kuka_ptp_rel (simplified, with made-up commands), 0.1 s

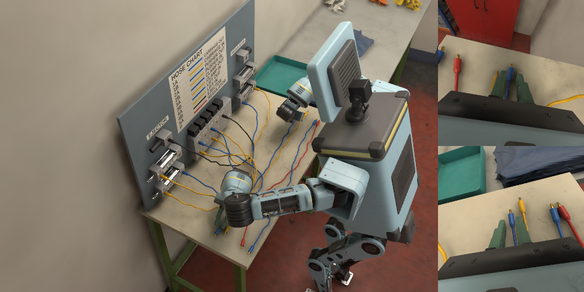R joints 114 38 -125 107 66 -105 -17, 439 -362 34, 1 -76 -65, -100 -1 0, 22. L joints 110 47 -120 109 59 -107 -23, 433 405 35, 0 76 -64, 100 0 0, 22. Torso joints 453. Base. Camera -133 1167 1489, 40 -56 -72, -85 -53 -6

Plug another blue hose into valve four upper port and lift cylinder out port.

R: PTP_REL {A1 -0.43, A2 0.34, A3 -0.40, A4 -0.26, A5 -0.85, A6 0.69, A7 -0.29}
L: PTP_REL {A1 -0.52, A2 0.23, A3 -0.25, A4 -0.59, A5 -0.56, A6 0.64, A7 -0.12}
